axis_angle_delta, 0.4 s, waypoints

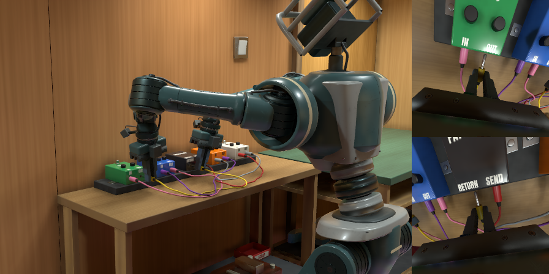R 517 22 48, 11 22 -97, 0 -98 -22, 12. L 517 240 52, 9 -16 -98, 0 -99 16, 13. Base. Camera -711 1244 465, 69 -70 -18, -71 -70 1

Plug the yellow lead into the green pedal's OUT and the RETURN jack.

right position: 1.0 -0.1 0.0; rotation: 0.31 -0.92 -0.24 0.2; gripper: 0.0
left position: 1.1 0.0 0.0; rotation: -0.46 -0.89 0.06 0.1; gripper: 0.0
base: 0.0 0.0 0.0
